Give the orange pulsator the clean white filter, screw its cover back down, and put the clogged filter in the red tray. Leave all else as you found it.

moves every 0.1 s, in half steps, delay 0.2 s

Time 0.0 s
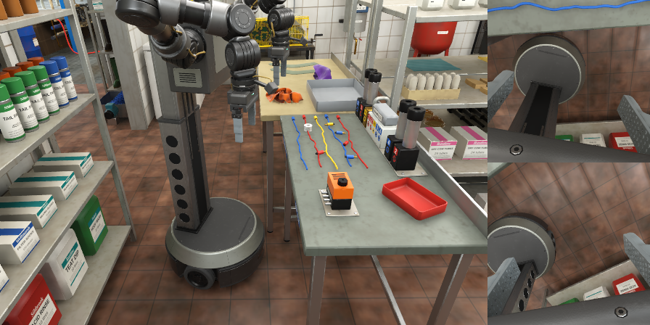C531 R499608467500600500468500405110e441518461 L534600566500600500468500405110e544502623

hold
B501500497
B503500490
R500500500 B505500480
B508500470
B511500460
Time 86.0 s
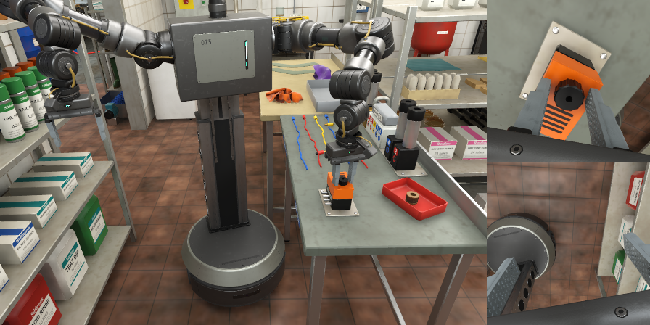C531 R381608463500600500403500476110e345518508 L570647455500600500402500478038e597554504

hold
hold
hold
hold
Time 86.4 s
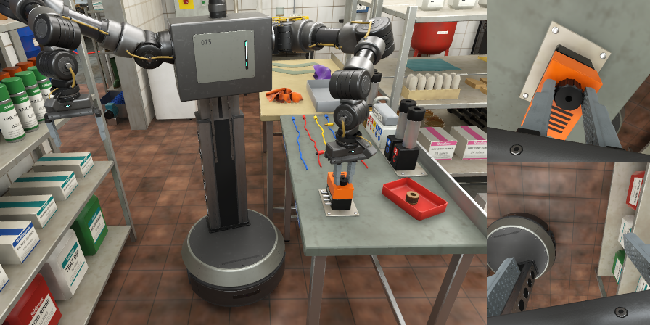C531 R381608463500600500403500476110e345518508 L570647455500600500402500479028e597554504

L500500500500524500500
L500500500500568500500
L500500500500604500500
L500500500500618500500
L500500500500620500500e490474498
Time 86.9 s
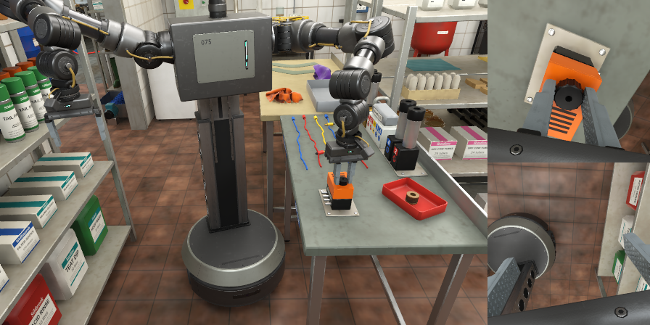C531 R382608463500600500403500476110e345518508 L570647455500600500400500508028e596553504

L500500500500620500500
L500500500500620500500
L500500500500622500500e495488498
L500500500500620500500e500500500
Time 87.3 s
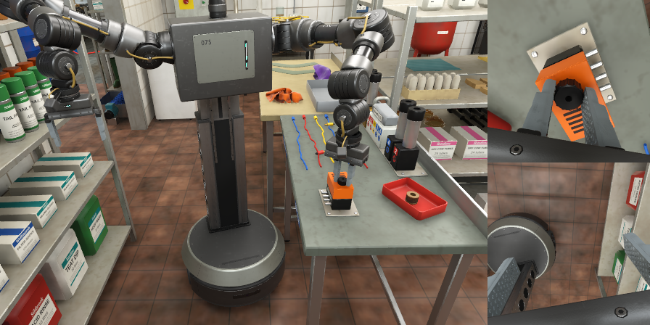C531 R381608463500600500403500476110e345518508 L570647455500600500438500579028e594548503

L500500500500618500500
L500500500500620500500e500500500
L500500500500620500500
L500500500500620500500e503504501
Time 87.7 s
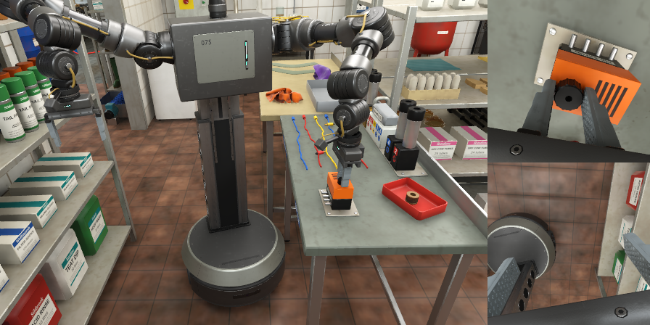C531 R382608463500600500403500476110e345518508 L570647455500600500516500599028e594547503

L500500500500620500500
L500500500500620500500e503504501
L500500500500620500500e503502501
L500500500500620500500e503504501
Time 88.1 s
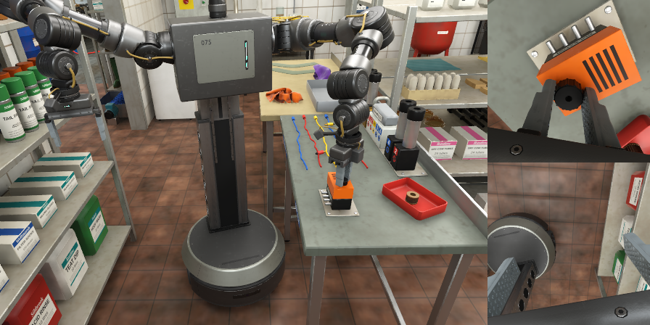C531 R382608463500600500403500476110e345518508 L570647455500600500584500554028e594547503

L500500500500622500500
L500500500500620500500e500500500
L500500500500620500500e505506502
L500500500500618500500
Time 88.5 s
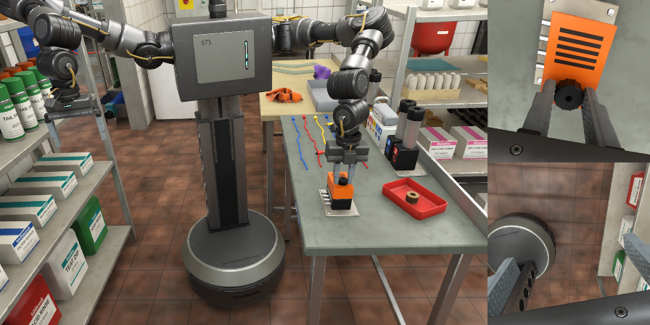C531 R382608463500600500403500476110e345518508 L570647455500600500597500474028e594547503

L500500500500618500500e500500500
L500500500500620500500
L500500500500622500500e503504501
L500500500500622500500
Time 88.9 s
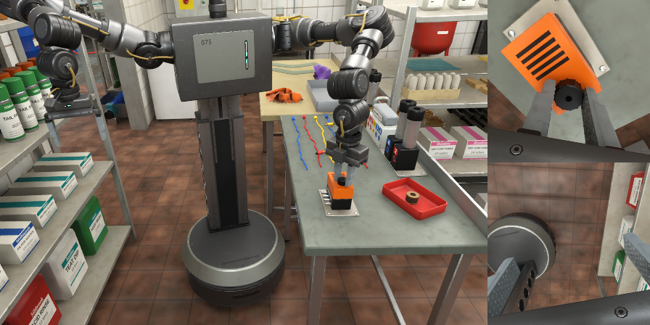C531 R382608463500600500403500476110e345518508 L570647455500600500547500412028e594547503

L500500500500620500500
L500500500500594500500
L500500500500552500500
hold
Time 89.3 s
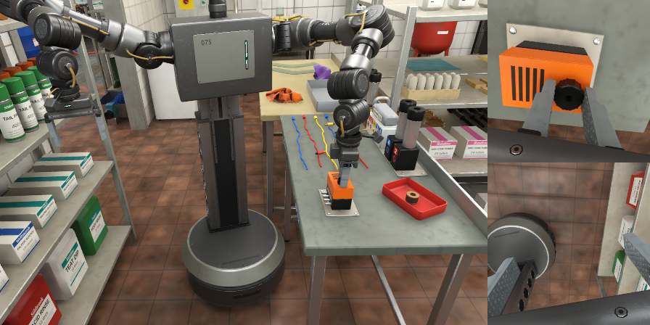C531 R382608463500600500403500476110e345518508 L570647455500600500467500405028e593545503

hold
hold
L500500500500500500510
hold
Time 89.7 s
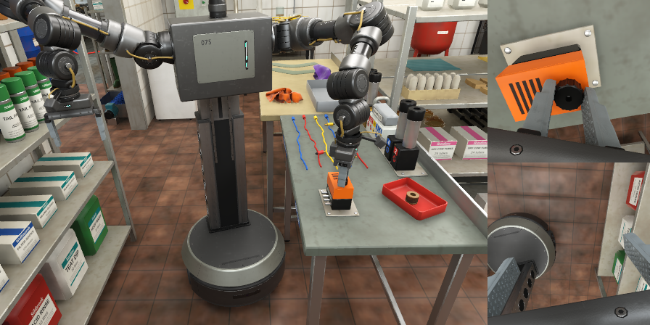C531 R382608463500600500403500476110e345518508 L570647455500600500455500411028e593545503

hold
hold
L500500500500492500500
L500500500500454500500
L501500502500410500500
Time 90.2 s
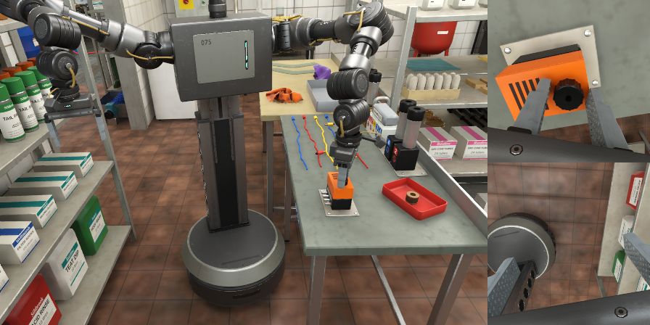C531 R382608463500600500403500476110e345518508 L570647455500600500455500411038e593545503

L501500502500386500500
L502500499500380500500
L502500499500380500500
L500500500500378500500
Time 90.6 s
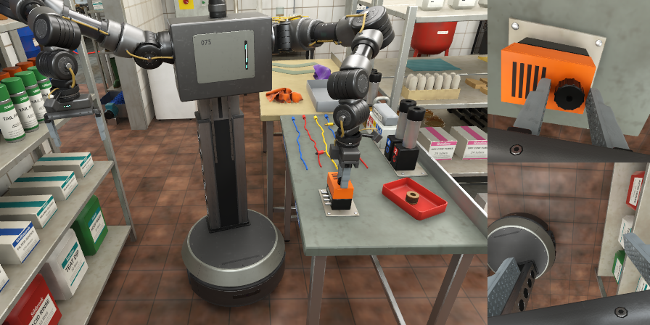C531 R382608463500600500403500476110e345518508 L570647455500600500513500401038e595549504

L498500501500382500500
L500500500500380500500
L500500500500380500500e503510501
L500500500500380500500e500500500
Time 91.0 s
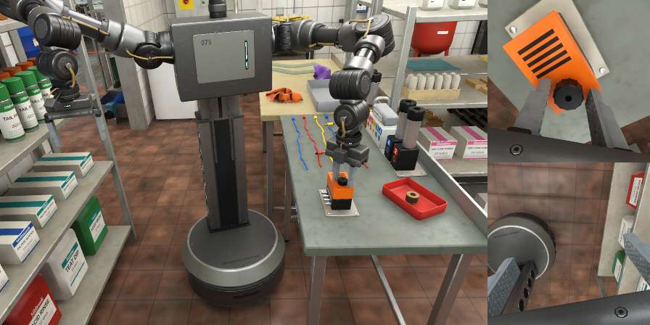C531 R381608463500600500403500476110e345518508 L570647455500600500582500443038e597555504

L498500501500380500500e497494499
L500500500500380500500
L500500500500380500500e500502500
L500500500500380500500e500496500
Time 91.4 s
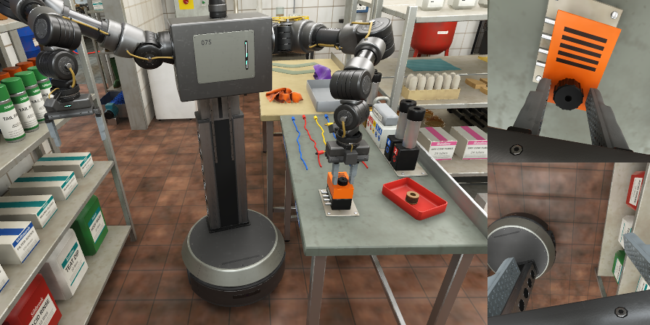C531 R382608463500600500403500476110e345518508 L570647455500600500597500522038e597555504

L500500500500380500500
L500500500500380500500e500500500
L501500502500380500500e500502500
L500498500500380500500e497494499
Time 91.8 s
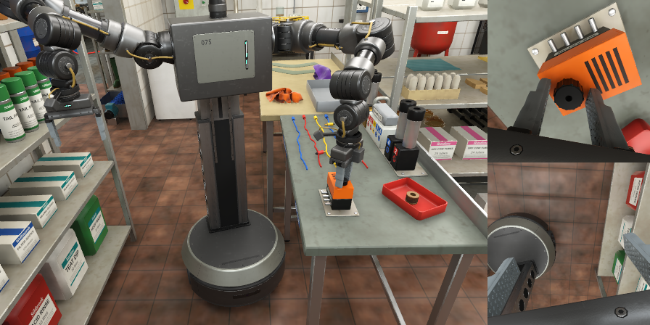C531 R382608463500600500403500476110e345518508 L570647455500600500549500587038e597556504

L501500502501378502500e500502500
L500500500500380500500e500496500
L500500500500382500500e500498500
L500500500500382500500e500498500
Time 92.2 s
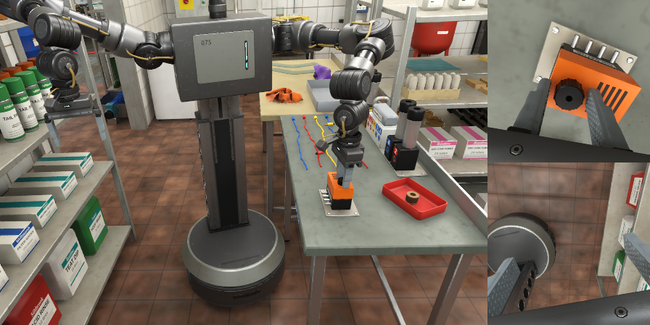C531 R381608463500600500403500476110e345518508 L570647455500600500468500595038e597555504

L500500500501380502500e500502500
L500500500500378500500e500498500
L501500502500380500500
L500498500500386500500e503506501
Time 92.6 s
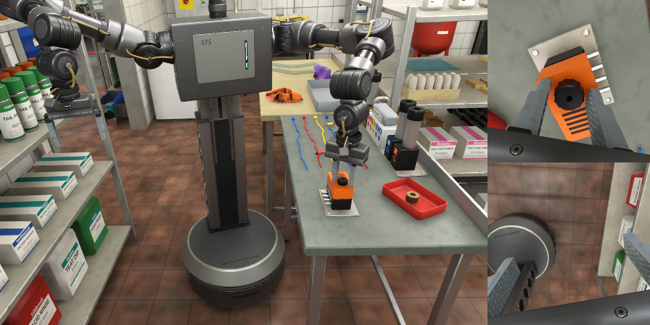C531 R381608463500600500403500476110e345518508 L570647455500600500409500542038e597555504

L501500502501426502500
L500500500500470500500
hold
L498500501500500500480
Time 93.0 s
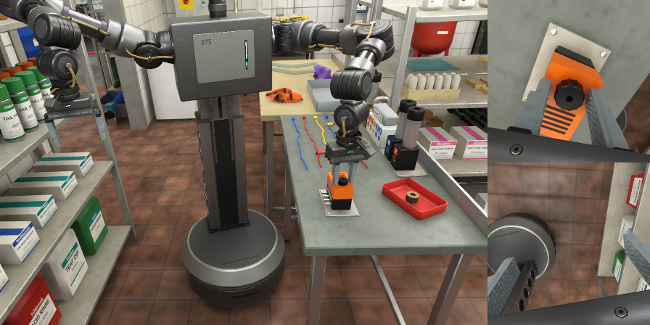C531 R382608463500600500403500476110e345518508 L570647455500600500402500479038e598556505

hold
L500500500
hold
L500500500500508500500
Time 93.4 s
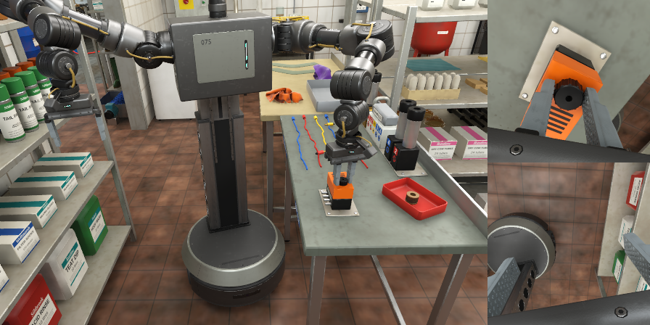C531 R381608463500600500403500476110e345518508 L570647455500600500402500478029e598556504

L500500500500546500500
L500500500500590500500e492478497
L500500500500616500500
L500500500500620500500
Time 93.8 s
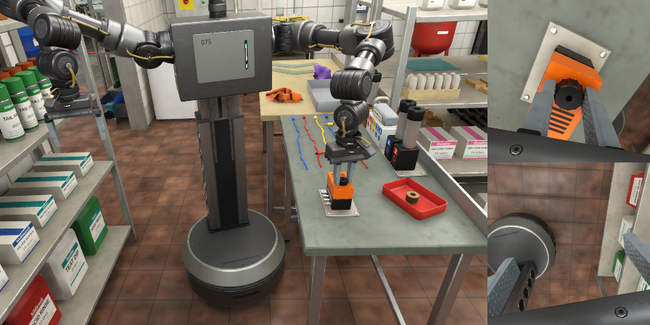C531 R382608463500600500403500476110e345518508 L570647455500600500400500498028e597554504

L500500500500620500500e490472498
L500500500500618500500
L500500500500618500500
L500500500500620500500e495490498
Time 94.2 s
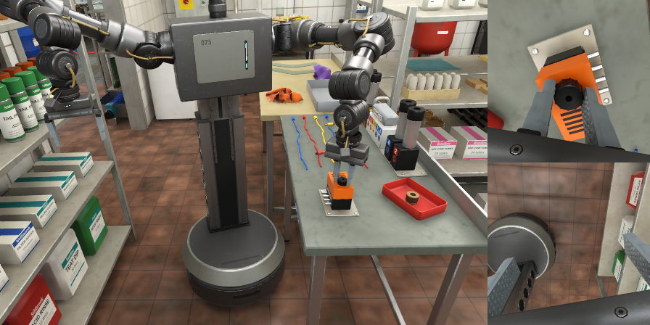C531 R382608463500600500403500476110e345518508 L570647455500600500431500572028e595549504

L500500500500620500500e500500500
L500500500500620500500
L500500500500620500500e500500500
L500500500500620500500e500500500
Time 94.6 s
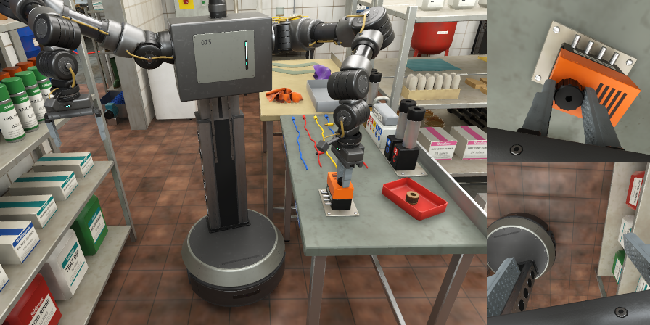C531 R382608463500600500403500476110e345518508 L570647455500600500506500600028e594548503

L500500500500620500500e503504501
L500500500500620500500
L500500500500620500500e503504501
L500500500500622500500
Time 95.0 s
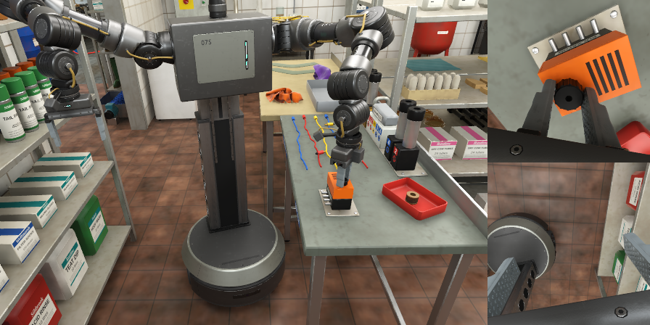C531 R382608463500600500403500476110e345518508 L570647455500600500578500563028e594547503

L500500500500622500500e503504501
L500500500500620500500
L500500500500620500500e503504501
L500500500500620500500e503504501
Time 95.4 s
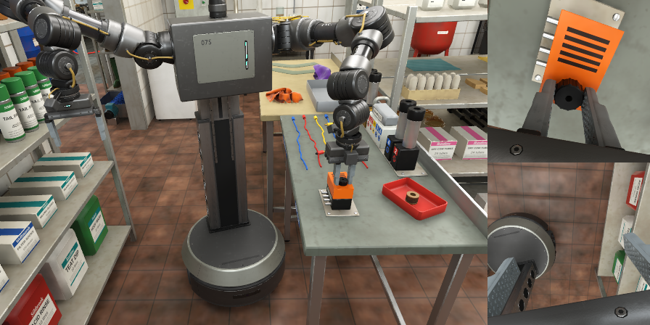C531 R382608463500600500403500476110e345518508 L570647455500600500599500485028e594547503

L500500500500620500500
L500500500500620500500e500500500
L500500500500620500500
L500500500500618500500e503504501
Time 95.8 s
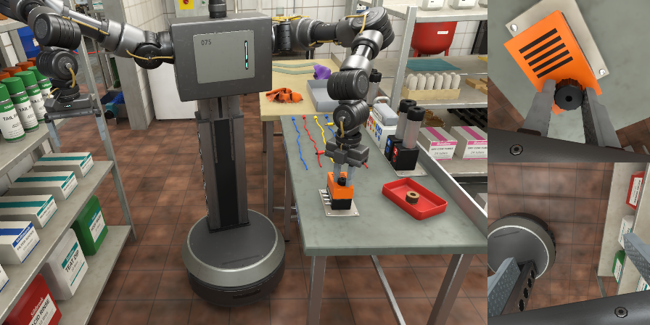C531 R382608463500600500403500476110e345518508 L570647455500600500555500417028e594547503

L500500500500620500500
L500500500500612500500
L502500499500574500500
hold
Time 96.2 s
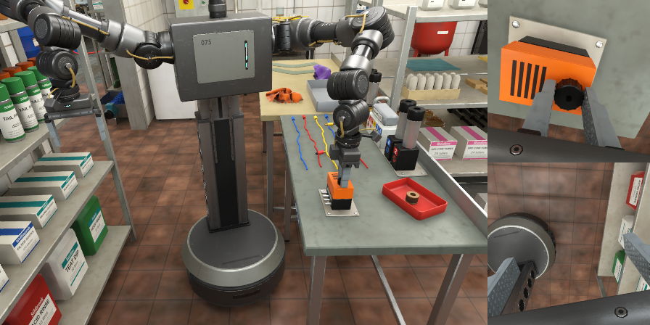C531 R382608463500600500403500476110e345518508 L570647455500600500476500403028e593546503

L502500499500506500500
hold
hold
L502500499500498500510
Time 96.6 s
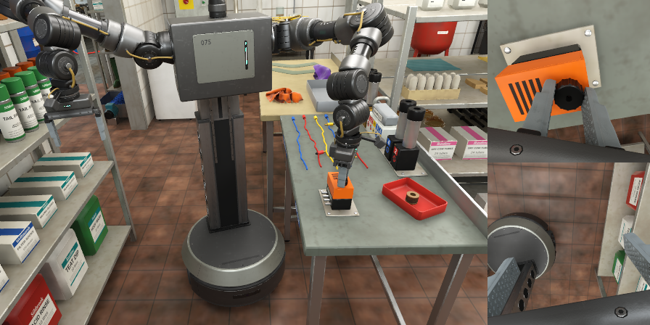C531 R381608463500600500403500476110e345518508 L570647455500600500455500411028e593545503

hold
hold
L500500500500500500500
L498500501500476500500
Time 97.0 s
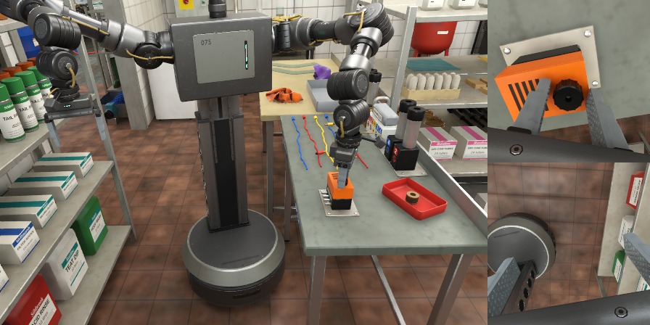C531 R382608463500600500403500476110e345518508 L570647455500600500455500411038e593545503

L499500503500432500500
L501500502500394500500
L502500499500382500500
L500500500500380500500
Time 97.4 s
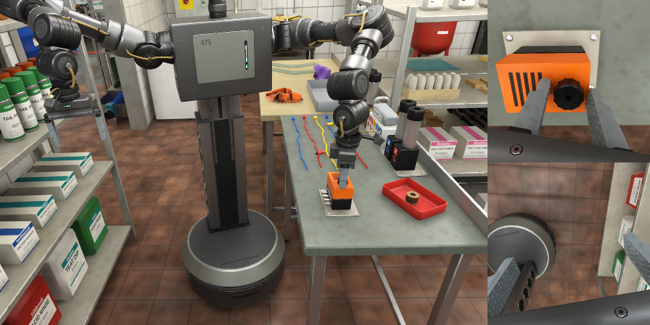C531 R381608463500600500403500476110e345518508 L570647455500600500493500400038e594548503

L500500500500380500500
L500500500500380500500
L500500500500382500500
L501500502500380500500e503508501
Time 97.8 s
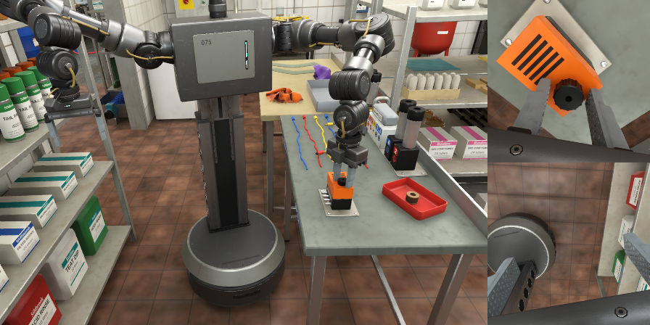C531 R382608463500600500403500476110e345518508 L570647455500600500569500427038e597553504

L501500502500380500500
L500498500500380500500e497494499
L500500500500380500500
L500498500500380500500e497494499
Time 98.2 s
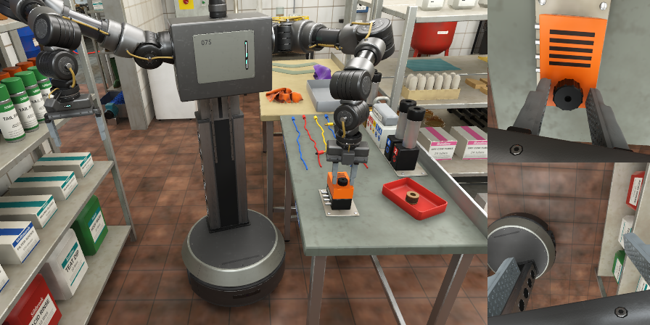C531 R382608463500600500403500476110e345518508 L570647455500600500600500502038e597555504

L500500500500380500500
L500500500500380500500e500498500
L500502500500380500500e500498500
L500500500500380500500e500498500
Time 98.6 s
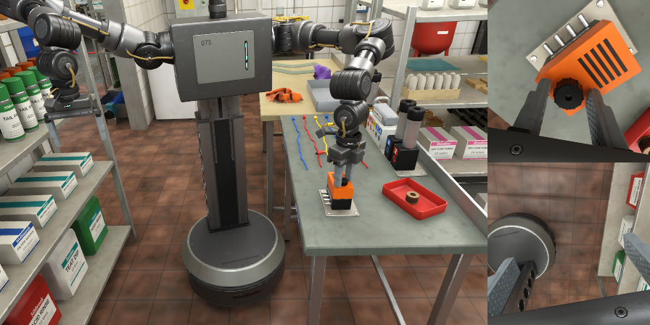C531 R381608463500600500403500476110e345518508 L570647455500600500566500575038e597555504

L498500501500380500500e500502500
L500498500500380500500e500500500
L501500502500382500500e500500500
L500500500500378500500e500498500
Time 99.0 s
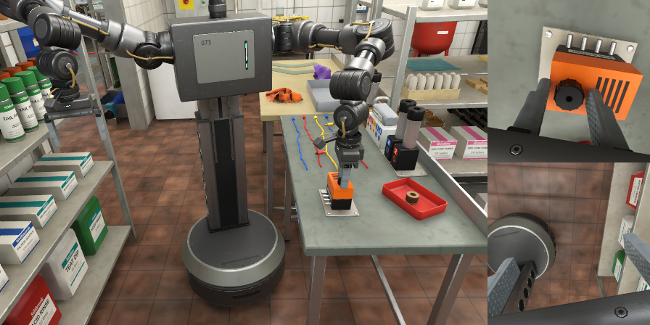C531 R381608463500600500403500476110e345518508 L570647455500600500490500599038e597555504

L501500502500378500500e500500500
L500498500500380500500e500498500
L500500500501380502500e500500500
L500502500501404502500
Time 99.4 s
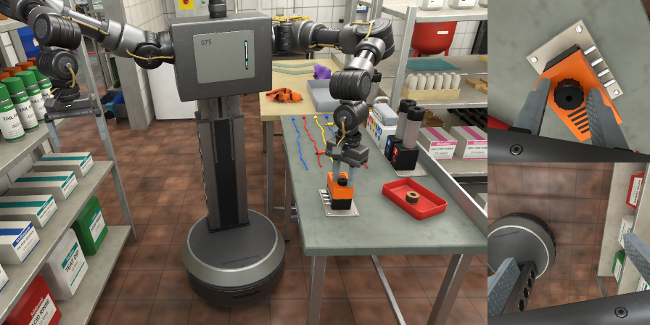C531 R382608463500600500403500476110e345518508 L570647455500600500419500559038e597555504

L500500500500450500500
hold
L500498500500498500500
L500498500500500500480
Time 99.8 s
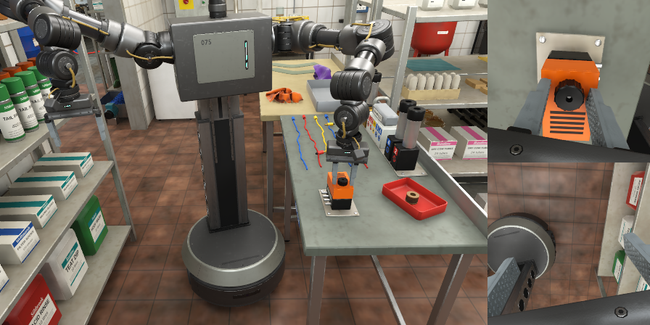C531 R382608463500600500403500476110e345518508 L570647455500600500402500520038e597556504

hold
hold
hold
L500500500500526500500
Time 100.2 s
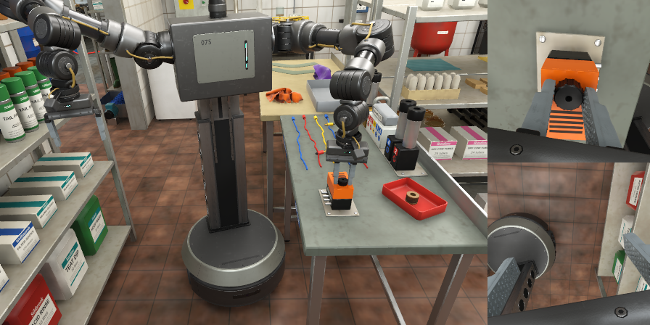C531 R381608463500600500403500476110e345518508 L570647455500600500402500520029e597556504

L500500500500570500500
L500500500500604500500e492476497
L500500500500618500500
L500500500500618500500
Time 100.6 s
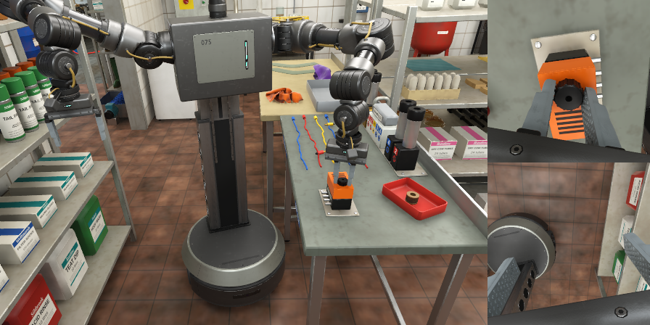C531 R382608463500600500403500476110e345518508 L570647455500600500418500557029e597554504

L500500500500620500500e490474498
L500500500500620500500
L500500500500620500500e492488497
L500500500500620500500
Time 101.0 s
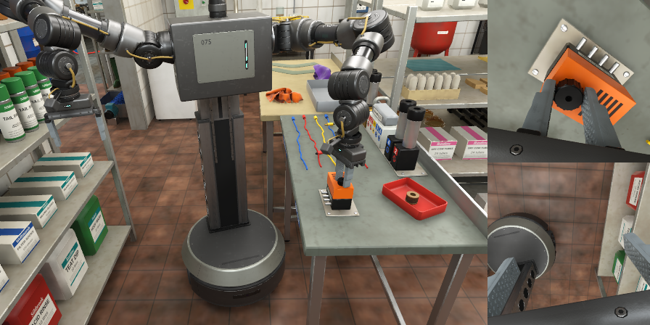C531 R382608463500600500403500476110e345518508 L570647455500600500486500599029e594548503

L500500500500620500500e500500500
L500500500500620500500e500500500
L500500500500620500500e503504501
L500500500500620500500
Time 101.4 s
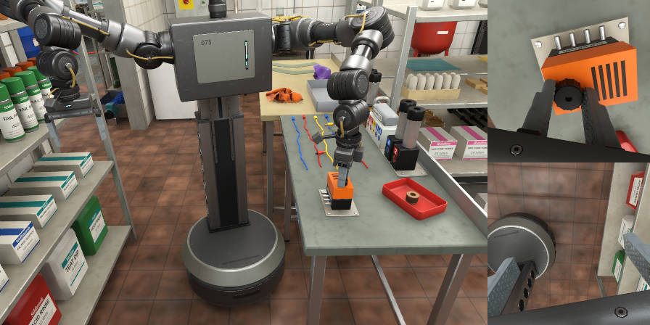C531 R382608463500600500403500476110e345518508 L570647455500600500563500577029e594548503

L500500500500620500500e500500500
L500500500500620500500e503504501
L500500500500620500500
L500500500500620500500e500500500
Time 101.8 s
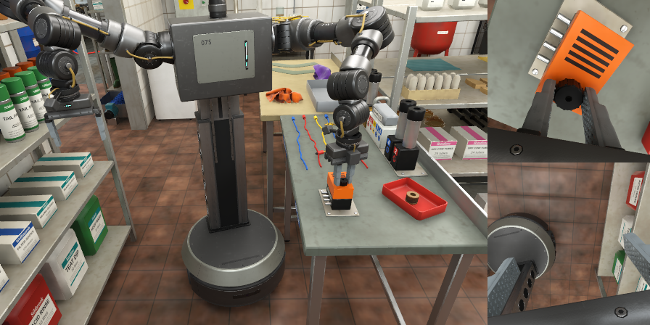C531 R382608463500600500403500476110e345518508 L570647455500600500600500506029e594548503

L500500500500620500500
L500500500500620500500e503504501
L500500500500620500500e503504501
L500500500500622500500e503504501
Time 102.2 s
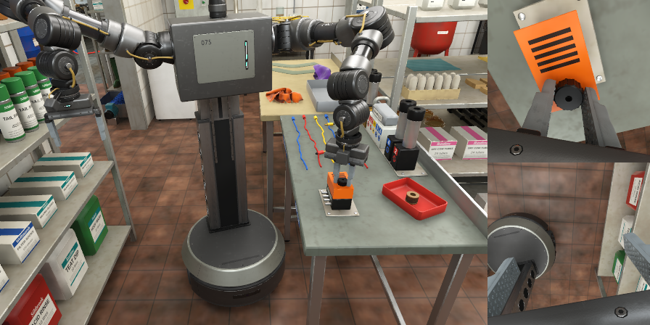C531 R382608463500600500403500476110e345518508 L570647455500600500572500430029e594547503

L500500500500620500500e500500500
L500500500500620500500e500500500
L500500500500620500500
L500500500500596500500
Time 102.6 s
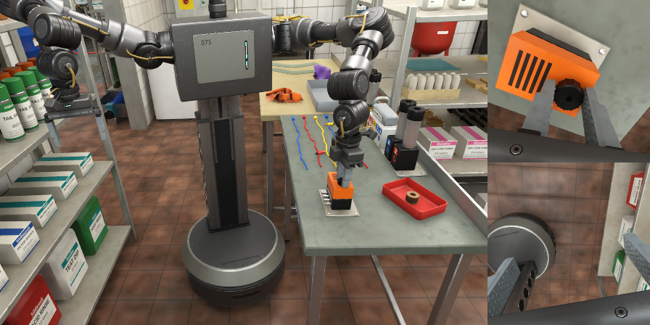C531 R382608463500600500403500476110e345518508 L570647455500600500497500400028e594548503

L500500500500552500500
hold
hold
hold
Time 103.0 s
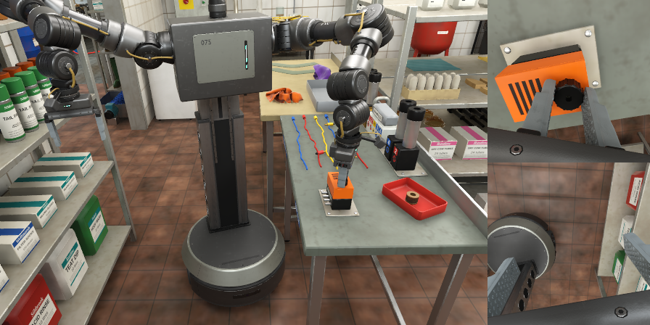C531 R381608463500600500403500476110e345518508 L570647455500600500455500411029e593546503

L500500500500500500510
hold
hold
hold
L500500500500476500500
